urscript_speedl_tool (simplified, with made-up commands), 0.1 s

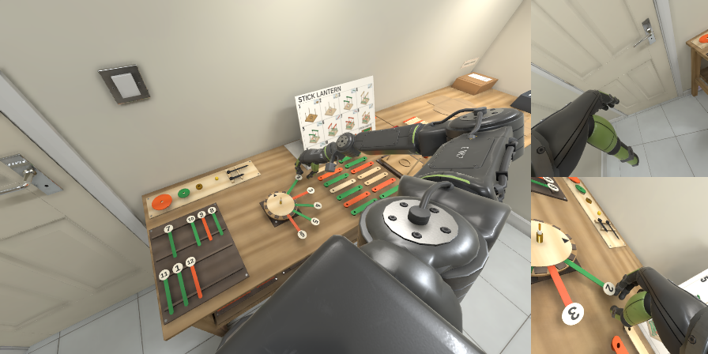R 157 580 537, -5 100 4, -85 -6 53, 18, tips 15 30 124, 24 63 125, 6 63 125, -10 40 66, -21 39 59. L -571 262 -174, 0 100 0, 66 0 -75, 96, tips 15 12 123, 21 -106 124, 4 -106 125, -13 -107 122, -28 -104 102. Base. Head -41 48. Camera 606, 0 74 67, 100 0 0

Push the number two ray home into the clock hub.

right: speedl(in_tool([0.024, -0.003, -0.002, 0.00, 0.00, 0.00]), a=5)
right: rq_move(208)
right: set_thumb([0.000, 0.000, 0.000])
right: set_index([0.000, 0.000, 0.000])
right: set_middle([0.000, 0.000, 0.000])
right: set_ring([0.000, 0.000, 0.000])
right: set_little([0.000, 0.000, 0.000])
left: speedl(in_tool([0.000, 0.000, 0.000, 0.00, 0.00, 0.00]), a=5)
left: rq_move(0)
left: set_thumb([0.000, 0.000, 0.000])
left: set_index([0.000, 0.000, 0.000])
left: set_middle([0.000, 0.000, 0.000])
left: set_ring([0.000, 0.000, 0.000])
left: set_little([0.000, 0.000, 0.000])
set_base([0.000, 0.000, 0.00])
set_head([0.00, 0.00])
